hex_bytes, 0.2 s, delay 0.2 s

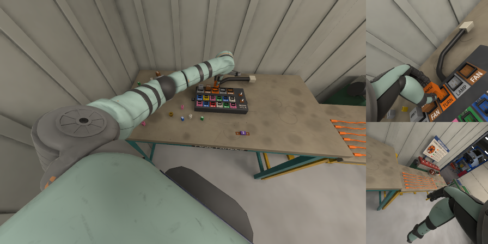R 583 199 -63, 0 100 0, 87 0 50, 81, tips 13 -10 103, 18 89 104, 3 90 105. L 189 477 592, 0 100 0, -9 0 -100, 19, tips 12 -22 104, 17 -53 106, 3 -54 105. Base. Camera 575, -2 83 55, 100 3 0

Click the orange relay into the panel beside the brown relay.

80080080080080080000080080080080080080080080080080A7F186A80F81A7A7F39800800800800800800800800800800800800
